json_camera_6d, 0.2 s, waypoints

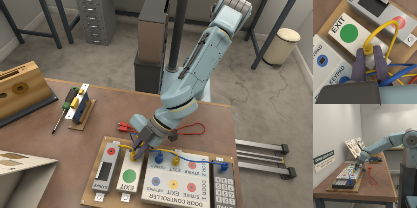R -54 143 565, -59 78 22, -65 -62 45, 14. Base. Camera 598, 6 -63 -78
{"arm": {"position": [-0.054, 0.143, 0.565], "rotation": [-0.483, -0.124, -0.867, -0.646, -0.617, 0.449], "gripper": 0.014}, "base": [0.000, 0.000, 0.000]}

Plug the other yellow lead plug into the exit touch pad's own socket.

{"arm": {"position": [-0.054, 0.150, 0.573], "rotation": [-0.489, -0.117, -0.865, -0.645, -0.619, 0.448], "gripper": 0.000}, "base": [0.000, 0.000, -0.001]}
